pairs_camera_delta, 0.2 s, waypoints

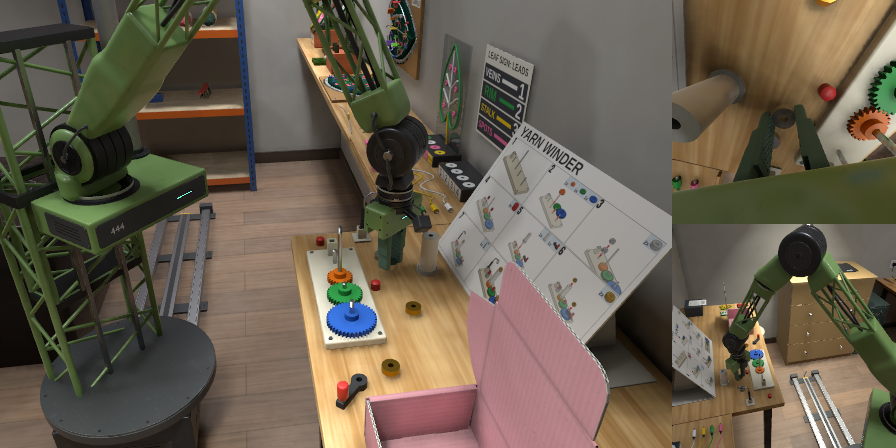R 104 79 1016, 0 87 48, -69 35 -63, 27. Base. Camera 580, 0 -88 -48

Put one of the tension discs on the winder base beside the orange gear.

position x=-16 y=-20 z=-9 rotation rx=+0.0 ry=+7.0 rz=+3.9 grip=-9
